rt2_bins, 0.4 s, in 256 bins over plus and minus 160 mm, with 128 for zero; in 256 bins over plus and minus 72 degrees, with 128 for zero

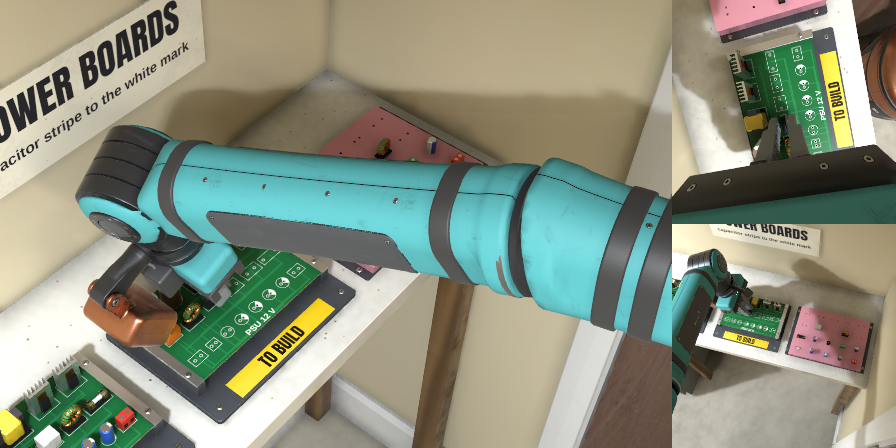R 746 148 37, 4 -33 -94, -99 -14 0, 13. Camera 174 539 873, 48 -48 -73, -68 -73 3

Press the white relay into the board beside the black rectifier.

0 137 79 143 137 129 128 225
